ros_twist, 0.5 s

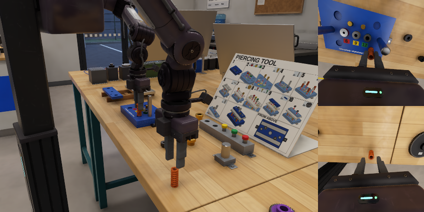R 125 -475 79, 0 0 -100, -4 -100 0, 34. L 270 -68 75, 0 0 -100, -4 -100 0, 18. Base. Camera -219 -888 403, 55 77 -33, 81 -58 -1

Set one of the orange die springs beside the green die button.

right_twist: {linear: {x: 0.000, y: 0.000, z: 0.000}, angular: {x: 0.00, y: 0.00, z: 0.00}}
right_gripper: {position: 0.034}
left_twist: {linear: {x: 0.000, y: 0.001, z: -0.016}, angular: {x: 0.00, y: 0.00, z: 0.00}}
left_gripper: {position: 0.007}
cmd_vel: {linear: {x: 0.000, y: 0.000}, angular: {z: 0.000}}
